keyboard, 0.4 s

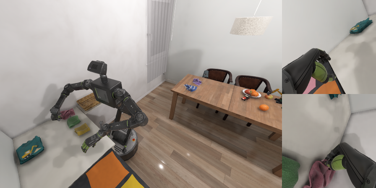R -1033 963 890, -3 77 64, -86 31 -41, 0, tips 15 39 125, 20 53 126, 2 50 126, -12 47 121, -28 49 109. L -456 843 455, -36 91 -22, 76 42 49, 51, tips 15 -14 125, 21 -80 125, 4 -80 126, -13 -81 122, -28 -82 110. Base. Camera 1774, -2 58 81, 100 4 0

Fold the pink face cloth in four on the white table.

R> a10 r34 s7 k10 q7 l1 index 0 -1 -1
